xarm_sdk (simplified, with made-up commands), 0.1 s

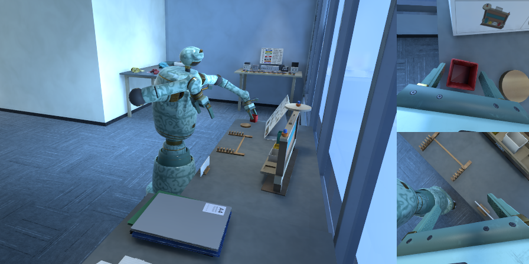R 349 -329 310, 25 40 -88, 84 -54 0, 110. L 512 599 43, 50 -14 -86, -27 -96 0, 80. Base. Camera 788 -1729 744, -30 89 -35, 94 33 2
right.set_servo_cartesian([348.9, -329.4, 310.3, -179.9, -28.2, 57.2])
right.set_gripper_position(850)
left.set_servo_cartesian([512.4, 599.1, 42.8, 180.0, -31.2, -15.6])
left.set_gripper_position(615)
base.move(0.0, 0.0, 0.0)

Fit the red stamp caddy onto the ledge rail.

right.set_servo_cartesian([349.1, -329.3, 310.3, -179.9, -28.2, 57.2])
left.set_servo_cartesian([512.7, 599.2, 42.3, 180.0, -31.2, -15.5])
left.set_gripper_position(305)
base.move(0.0, 0.2, 0.0)
